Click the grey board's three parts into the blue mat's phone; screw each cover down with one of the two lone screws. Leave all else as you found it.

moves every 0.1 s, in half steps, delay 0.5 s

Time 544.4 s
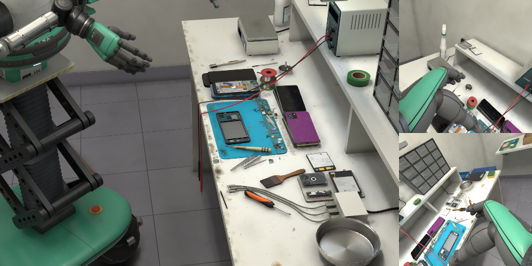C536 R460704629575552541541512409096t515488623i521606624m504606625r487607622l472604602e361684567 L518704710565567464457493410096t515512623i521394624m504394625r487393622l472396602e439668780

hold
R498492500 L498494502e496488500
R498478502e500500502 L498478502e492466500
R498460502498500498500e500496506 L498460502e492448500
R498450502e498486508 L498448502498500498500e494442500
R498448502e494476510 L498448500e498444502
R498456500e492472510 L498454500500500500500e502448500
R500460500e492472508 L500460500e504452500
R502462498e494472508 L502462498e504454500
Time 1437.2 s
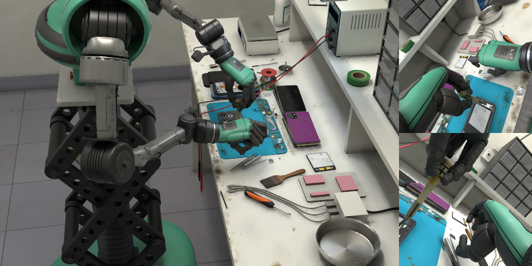C536 R538771612561579509578439511016t517525606i517568607m506544574r490541566l479539560e448723534 L526753635497600494419501558005t515462624i524443625m506442625r489457556l478458551e465705726

hold
hold
hold
hold
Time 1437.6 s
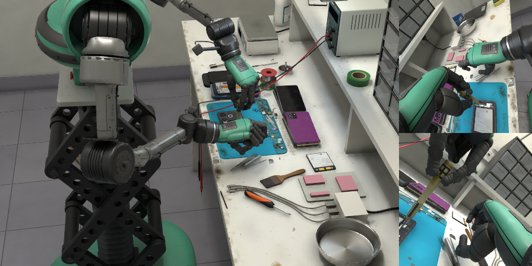C536 R538771612561579509578439511016t517525606i517568607m506544574r490541566l479539560e448723534 L527753635496600495436501577005t515462624i524443625m506442625r489457556l478458551e468702728

hold
hold
hold
hold
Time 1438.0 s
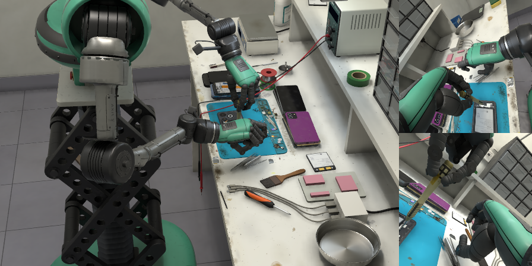C536 R538771612561579509578439511016t517525606i517568607m506544574r490541566l479539560e448723534 L527753635496600495437501577005t515462624i524443625m506442625r489457556l478458551e468702728

hold
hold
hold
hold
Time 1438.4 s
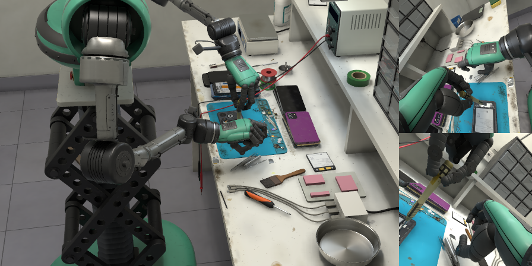C536 R538771612561579509578439511016t517525606i517568607m506544574r490541566l479539560e448723534 L527753635496600495437501577005t515462624i524443625m506442625r489457556l478458551e468702728

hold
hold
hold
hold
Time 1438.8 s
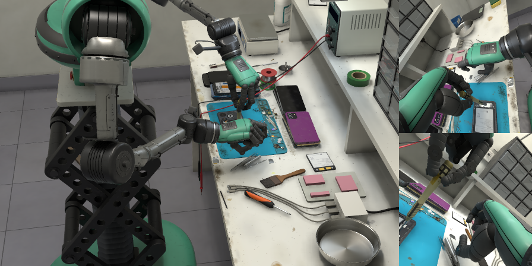C536 R538771612561579509578439511016t517525606i517568607m506544574r490541566l479539560e448723534 L527753635496600495437501577005t515462624i524443625m506442625r489457556l478458551e468702728

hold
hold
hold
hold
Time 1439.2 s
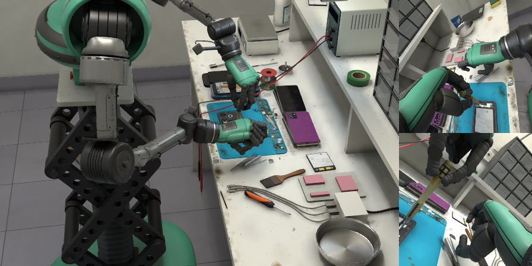C536 R538771612561579509578439511016t517525606i517568607m506544574r490541566l479539560e448723534 L527753635496600495437501577005t515462624i524443625m506442625r489457556l478458551e468702728

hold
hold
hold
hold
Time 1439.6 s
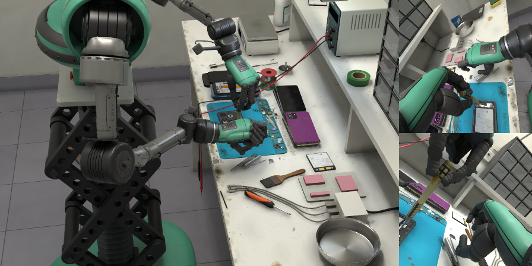C536 R538771612561579509578439511016t517525606i517568607m506544574r490541566l479539560e448723534 L527753635496600495437501577005t515462624i524443625m506442625r489457556l478458551e468702728

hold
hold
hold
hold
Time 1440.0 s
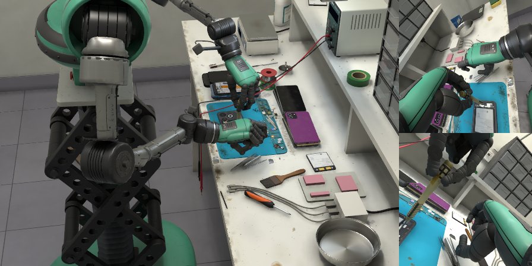C536 R538771612561579509578439511016t517525606i517568607m506544574r490541566l479539560e448723534 L527753635496600495437501577005t515462624i524443625m506442625r489457556l478458551e468702728

L494504496506500494500
L487504487515500487500
L487504487515510487500
L492504494508524494500
L498504500504540500500
L500504504502554500500
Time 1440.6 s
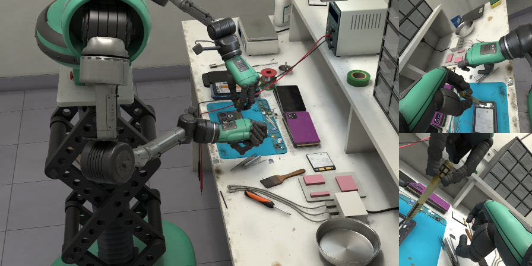C536 R538771612561579509578439511016t517525606i517568607m506544574r490541566l479539560e448723534 L526753635498600496437501577005t515462624i524443625m506442625r489457556l478458551e468702727

L500504504500562500500
L498504502500562502500
L498504502502554502500
L498504502502544500500
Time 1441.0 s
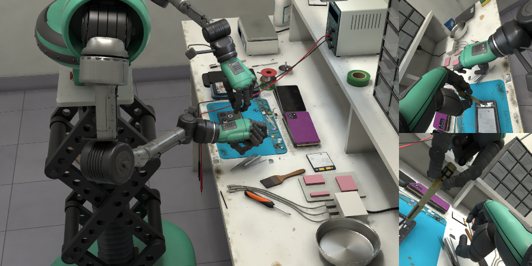C536 R538771612561579509578439511016t517525606i517568607m506544574r490541566l479539560e448723534 L525753633504600503451500587005t515462624i524443625m506442625r489457556l478458551e470701727

L498504502500528500500
hold
L500504500m500505497
L500504500
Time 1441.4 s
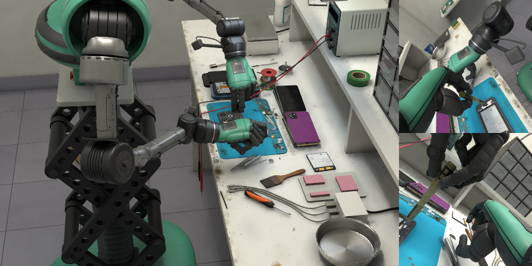C536 R538771612561579509578439511016t517525606i517568607m506544574r490541566l479539560e448723534 L525753634505600501492500600005t515462624i524443625m506442625r489457556l478458551e476697726

hold
Lt502490497
Lt502489497i498506498
Lm500506498
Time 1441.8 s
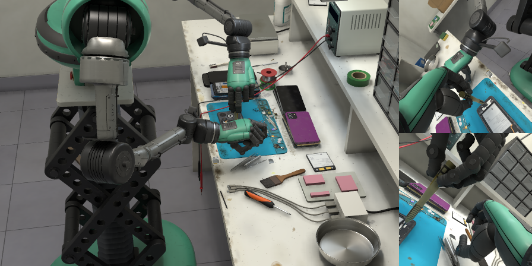C536 R538771612561579509578439511016t517525606i517568607m506544574r490541566l479539560e448723534 L524753634506600500504500600005t515462624i524443625m506442625r489457556l478458551e477697725

hold
hold
hold
Lt501490497i499505498m499505498
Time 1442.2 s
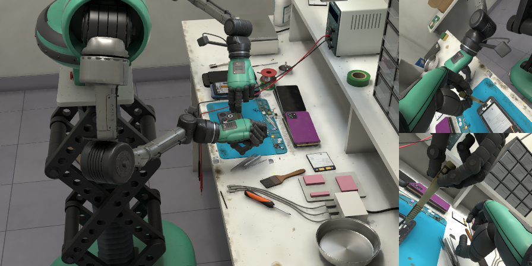C536 R538771612561579509578439511016t517525606i517568607m506544574r490541566l479539560e448723534 L524753633506600500504500600005t515462624i524443625m506442624r489457556l478458551e477697725

Lt501491497m499504498
Lt501492497
hold
Lt501491497
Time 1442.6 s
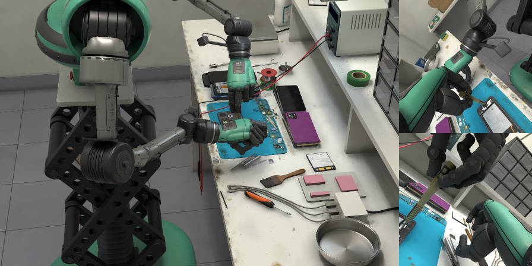C536 R538771612561579509578439511016t517525606i517568607m506544574r490541566l479539560e448723534 L524753633506600500504500600005t515462624i523443625m507442625r489457556l478458551e477697725

Lt501489497i499506498m500505498
Lt502486496i499507498m500506498
Lm500506497
Lt501488496
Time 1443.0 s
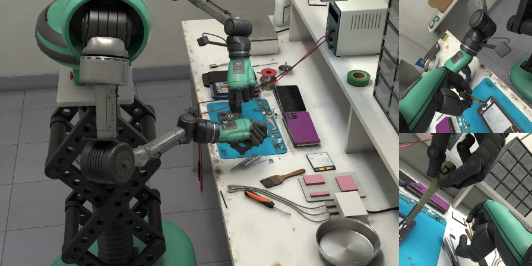C536 R538771612561579509578439511016t517525606i517568607m506544574r490541566l479539560e448723534 L525753634506600500504500600005t515463624i523443625m506442624r489457556l478458551e477697725

Lt501490497i498506498m500505498
Lt501492497
Lt501493497i499505498m500504498
hold
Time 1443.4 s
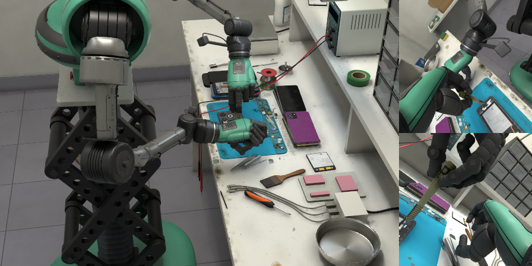C536 R538771612561579509578439511016t517525606i517568607m506544574r490541566l479539560e448723534 L524753633506600500504500600004t515462624i524443625m506442625r489457556l478458551e477697725

Lt501493498
L500498500t501488497i499506498m500505498
L500496500t501485495i498507497m500506497
L500496500500488500500
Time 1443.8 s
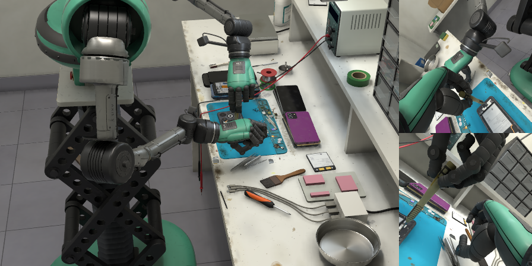C536 R538771612561579509578439511016t517525606i517568607m506544574r490541566l479539560e448723534 L524753633506600500504500600005t515462624i523443625m506442624r489457556l478458551e477697725

L498496502498466500500t501487496i498507498
L498498502498438500500t501489496i499506498m500506498
L498498500496416498500
L498498500496404498500t501490497m500505498
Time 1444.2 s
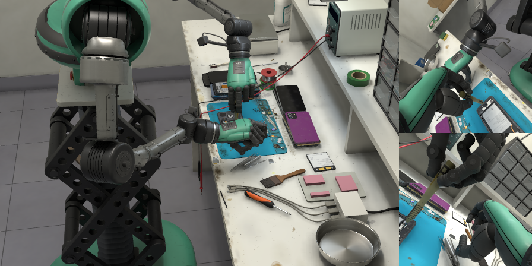C536 R538771612561579509578439511016t517525606i517568607m506544574r490541566l479539560e448723534 L525753634505600500504500600004t515462624i524443625m506442624r489457556l478458551e477697725

L498498500496398498500t501491497i499505498
L500498498496394498500t501492497m500504498
L502498498496392498500
L504498498496392498500i498504499
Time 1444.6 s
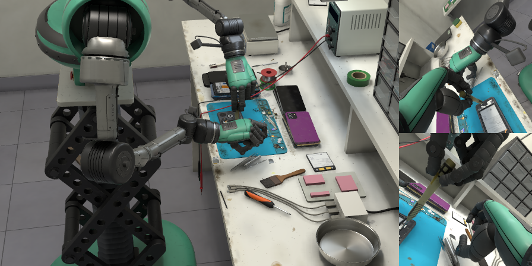C536 R538771612561579509578439511016t517525606i517568607m506544574r490541566l479539560e448723534 L524752634505600501463501593005t515462624i524443625m506442625r489457556l478458551e471698728

L504500498498392498500t501490497i498505498m500505498
L502502500500400500500t501488496i498506498e503554400
L502500500500420500500
L502500500502446500500
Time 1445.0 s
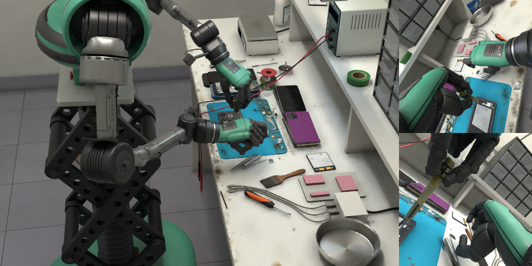C536 R538771612561579509578439511016t517525606i517568607m506544574r490541566l479539560e448723534 L524752634504600501409503542005t515463624i524443625m506442624r489457556l478458551e464711721

L500500500502474502500m499506498
hold
hold
hold
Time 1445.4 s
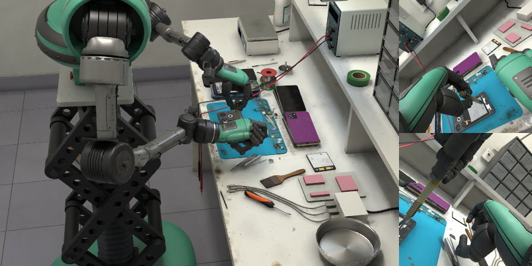C536 R538771612561579509578439511016t517525606i517568607m506544574r490541566l479539560e448723534 L525752634503600502404503473005t515463624i523443625m507442624r489457556l478458551e463723702

L500500498
L502500496
hold
L500502500
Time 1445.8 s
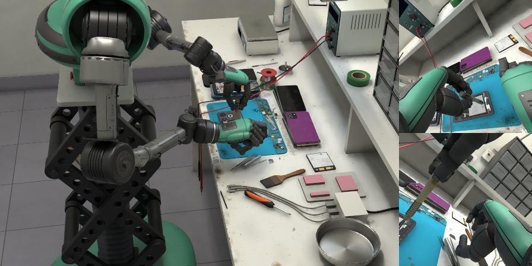C536 R538771612561579509578439511016t517525606i517568607m506544574r490541566l479539560e448723534 L525752634502600503408503462005t515463624i523443625m506443625r489457556l478458551e463724698

Lt501489497i499505498m500504498
L500502500
hold
hold
Lt500491497
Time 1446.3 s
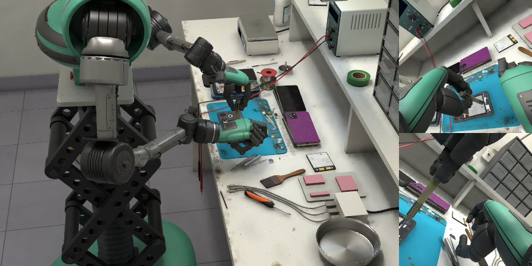C536 R538771612561579509578439511016t517525606i517568607m506544574r490541566l479539560e448723534 L525753634502600503408503462005t515463624i523443625m506443625r489457556l478458551e463724698

Lt500492497
hold
hold
Lt501491497
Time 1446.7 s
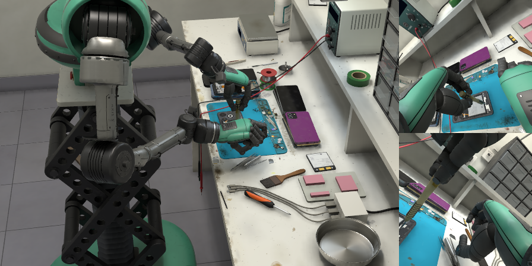C536 R538771612561579509578439511016t517525606i517568607m506544574r490541566l479539560e448723534 L525753634502600503408503462005t515462624i523443625m506442625r489457556l478458551e463724698

Lt501489497m500505498
Lt501488496i499506498
hold
Lt501489496
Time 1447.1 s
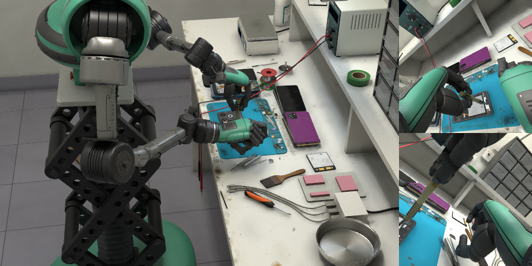C536 R538771612561579509578439511016t517525606i517568607m506544574r490541566l479539560e448723534 L525753634502600503408503462005t514463624i523443625m506442625r489457556l478458551e463724698

hold
hold
Lt501490497
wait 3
L500502500
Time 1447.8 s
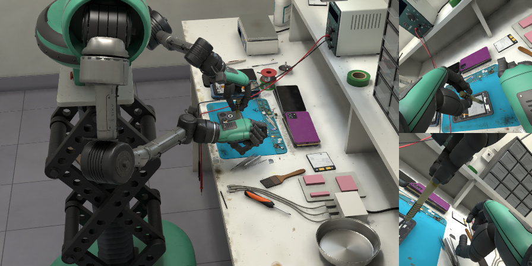C536 R538771612561579509578439511016t517525606i517568607m506544574r490541566l479539560e448723534 L525753634502600503408503462005t514462624i524443625m506442625r489457556l478458551e463724698

L500504500t500490497i499505499
L500504502
L500504504496500500500t500491497i499505498
L500504506494504500500m500504498
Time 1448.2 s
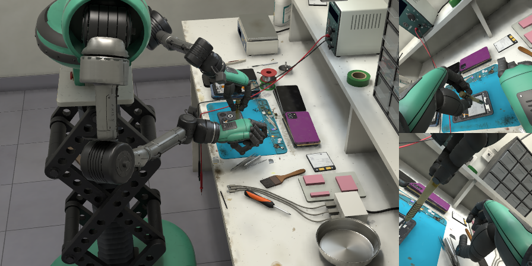C536 R538771612561579509578439511016t517525606i517568607m506544574r490541566l479539560e448723534 L525753634502600503408503462005t514462624i523443625m506442625r489457556l478458551e463724698

L500504504496516500500t501492497i499504498
L500502502500528500500
L500502502500542500500t501490497i499505499m500505498
L500504502500550500500t501487496i499506498m500506498
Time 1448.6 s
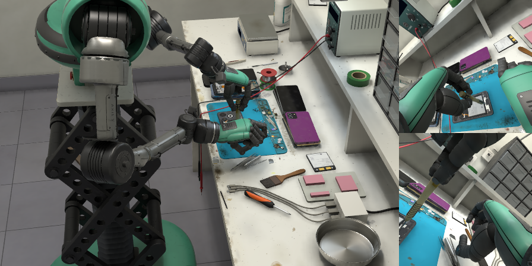C536 R538771612561579509578439511016t517525606i517568607m506544574r490541566l479539560e448723534 L526753634502600502408503462005t514462624i524443625m506442625r489457556l478458551e463724698

L500502502500552502500t501486495i499507497m500507497
L500502500500550502500m500506497
L500504500500542500500t501488496i498506498
L500504500500528500500
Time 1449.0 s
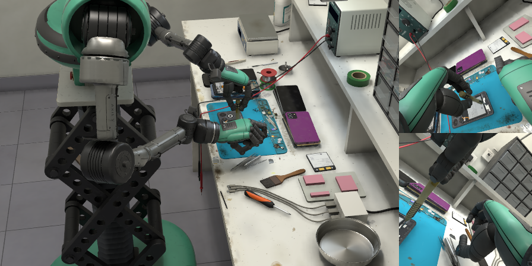C536 R538771612561579509578439511016t517525606i517568607m506544574r490541566l479539560e448723534 L525753634503600500402503481005t514463624i524443625m506442624r489457556l478458551e462722705

L500502500500514500500t501487496i498507498
hold
L500504502
hold
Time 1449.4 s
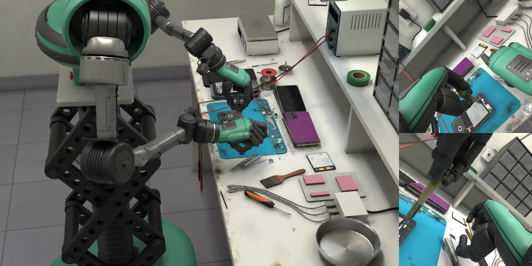C536 R538771612561579509578439511016t517525606i517568607m506544574r490541566l479539560e448723534 L525753634502600499401502516004t514462624i524443625m506443624r489457556l478458551e461717714

Lt501489496i499506498m500505498
hold
hold
Lt501490497
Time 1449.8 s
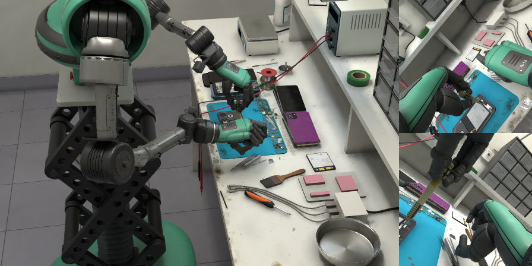C536 R538771612561579509578439511016t517525606i517568607m506544574r490541566l479539560e448723534 L525753634502600499402503522004t514462624i523443625m506442624r489457556l478458551e461716716

L500500500
L500496500
L500494502500498500500
L500494502500484500500
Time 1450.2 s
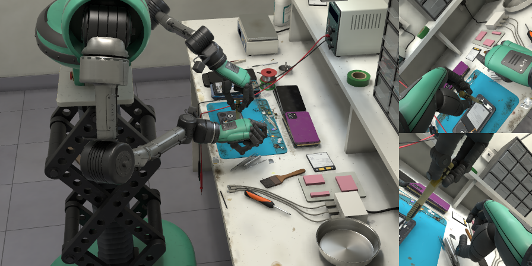C536 R538771612561579509578439511016t517525606i517568607m506544574r490541566l479539560e448723534 L525753634502600499402503522004t514462624i524443625m506442624r489457556l478458551e461716716

L500496500500466500500
L498498498500446498500i499505498m500504498
L498500496502432498500t501490497
L498500496502436500500
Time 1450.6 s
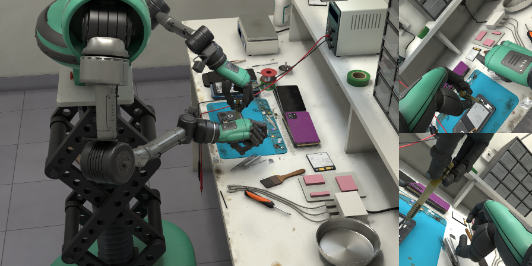C536 R538771612561579509578439511016t517525606i517568607m506544574r490541566l479539560e448724534 L525753634502600499402502521005t514462624i524443625m506442624r489457556l478458551e461716716

L498500498502450500500e509518444
L500500500502470498500
L500500500
hold
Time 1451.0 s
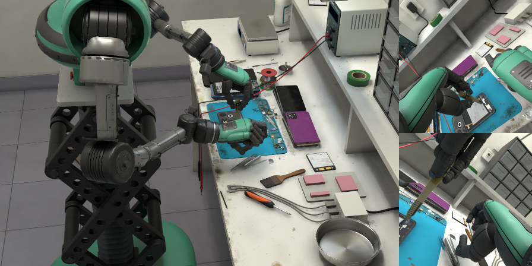C536 R538771612561579509578439511016t517525606i517568607m506544574r490541566l479539560e448723534 L525752634503600500401503485005t514462624i524443625m506442624r489457556l478458551e461722705

hold
R496496502496494496500i500501500 L504490504498508502500
R494492504490484490500 L508482508494518504500
R490488506485474485500 L511484515486534507500
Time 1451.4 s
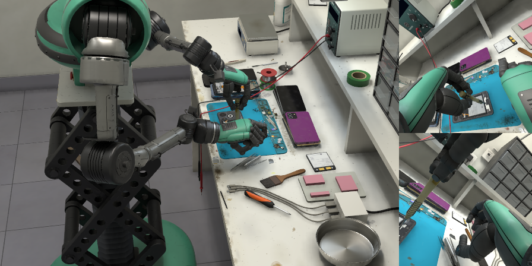C536 R538771612561579509578439511016t517525606i517568607m506544574r490541566l479539560e448724534 L525752634503600502408504462005t514462624i524443625m506442624r489457556l478458551e462725698

R488486507481468483500 L513490519480552509500
R486484509479464481500t500499500 L517492521475566511500
R484482509479462479500 L521492523471572511500
R484482509477460477500 L521494525468572507500e492444584
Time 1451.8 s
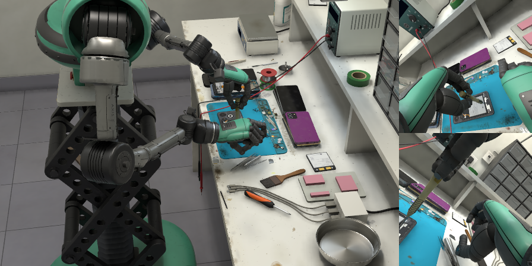C536 R537770612563577510575436518016t517525606i517569608m506544574r490541566l479539560e449723532 L526750635502600500405502467005t514462624i524443625m506442624r489457556l478458551e462724700

R486480507477458477500 L521496525464570502500
R486480509477458477500 L521496525462568500500
R486482509479460479500 L523498525460566498500
R486482509479460479500 L521500521464556496500
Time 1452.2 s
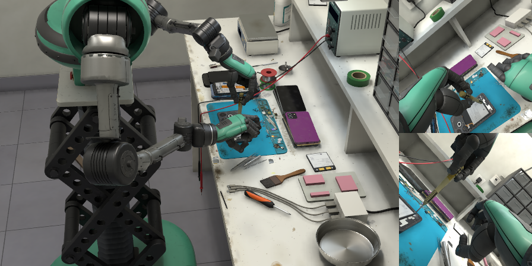C536 R534766614570570516558432545017t517525606i517569608m506544574r490541566l479539560e452717524 L529749638490598485401492512005t514462624i524443625m506442624r489457556l478458551e459717717

R486480507477458477500 L515502515470544497500
R486480507477458477500 L510506508480528497500
R486482507477460479500 L508510504490514500500t502490497m500504499
R488480509477460479500 L504508504496506500500
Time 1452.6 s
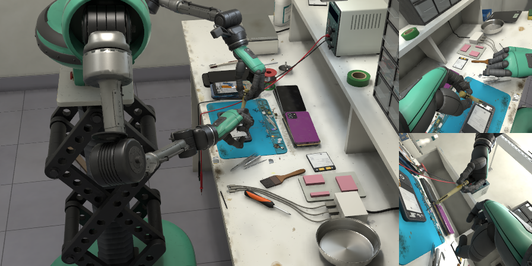C536 R531762617575561527528434570017t517524606i517569608m506544574r490541566l479539560e458710517 L532748642477592468420501560005t514462624i524443625m506442624r489457556l478458551e460707728

R488480509477458477500
R490484510477458477500
R492486510479460479500
R494486510479460479500 Lt502492497
